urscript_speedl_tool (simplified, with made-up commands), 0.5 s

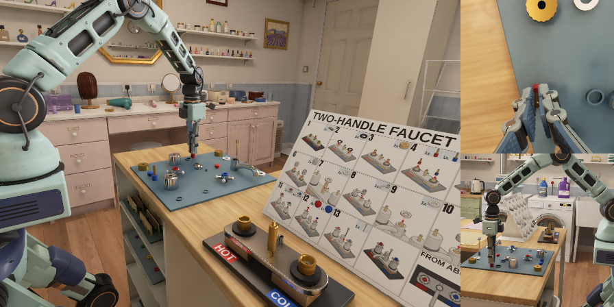R -139 314 1007, 1 100 0, 64 0 -77, 6. Base. Camera 362, 1 31 95, 100 -3 0

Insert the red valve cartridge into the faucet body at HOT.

speedl(in_tool([-0.015, 0.037, -0.066, 0.00, 0.00, 0.00]), a=5)
rq_move(255)
set_base([0.000, 0.000, 0.000])
